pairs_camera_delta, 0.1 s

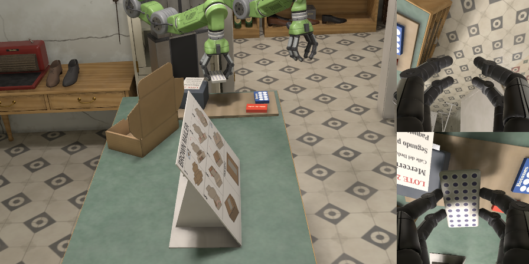R 74 -222 2049, 5 88 47, 99 -10 8, 51, tips 18 -36 146, 18 31 146, -18 32 146, -18 -34 146. L 422 -303 2131, 15 94 31, 90 -26 34, 30, tips 18 23 146, 18 -23 146, -18 -22 146, -18 23 146. Base. Camera 949, -6 -87 -49

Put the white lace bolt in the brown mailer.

R: position x=-39 y=-1 z=-4 rotation rx=-1.8 ry=-13.4 rz=-4.5 grip=-15 thumb thumb_x=+0 thumb_y=+7 thumb_z=-1 index index_x=+0 index_y=-16 index_z=-3 middle middle_x=+0 middle_y=-16 middle_z=-4 ring ring_x=+0 ring_y=+19 ring_z=-4 | L: position x=+0 y=+0 z=+0 rotation rx=+0.0 ry=+0.0 rz=-0.1 grip=+1 thumb thumb_x=+0 thumb_y=+0 thumb_z=+0 index index_x=+0 index_y=+0 index_z=+0 middle middle_x=+0 middle_y=+0 middle_z=+0 ring ring_x=+0 ring_y=+0 ring_z=+0 | base forward=+0 left=+0 turn_left=+0.0
